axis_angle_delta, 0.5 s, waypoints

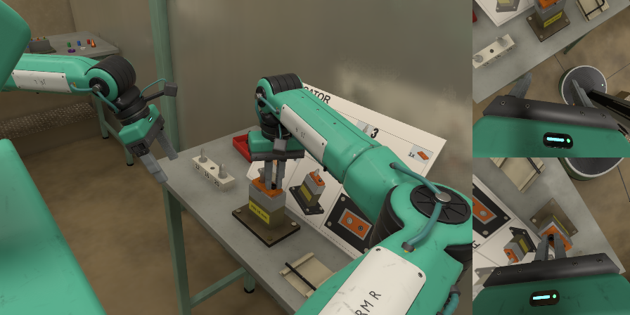R 591 141 979, 0 -1 -100, -85 53 0, 12. L 411 289 1023, 30 -30 -91, -70 -72 1, 80. Base. Camera 125 -299 1442, 53 66 -53, 78 -63 0

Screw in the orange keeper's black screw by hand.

right position: -0.1 0.0 0.0; rotation: -0.01 -0.01 -1.00 57.8; gripper: 0.0
base: 0.0 0.0 0.0
